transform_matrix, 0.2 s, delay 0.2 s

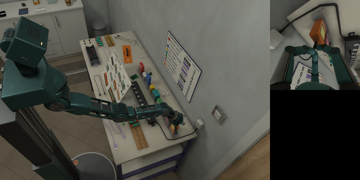R 729 -52 144, 35 28 -89, -60 80 1, 2, tips 0 -8 136, 11 6 152, -7 4 137. Base. Camera 226 -608 1298, 22 60 -77, 95 -33 1
matrix: -0.714 -0.604 0.353 0.729 -0.536 0.797 0.279 -0.052 -0.449 0.010 -0.893 0.144; gripper: 0.002; thumb: 0.000 -0.008 0.136; index: 0.011 0.006 0.152; middle: -0.007 0.004 0.137
base: 0.000 0.000 0.000

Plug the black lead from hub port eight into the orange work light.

matrix: -0.714 -0.604 0.355 0.728 -0.532 0.797 0.286 -0.053 -0.456 0.015 -0.890 0.136; gripper: 0.000; thumb: 0.000 0.001 0.130; index: 0.009 0.005 0.152; middle: 0.005 -0.003 0.127
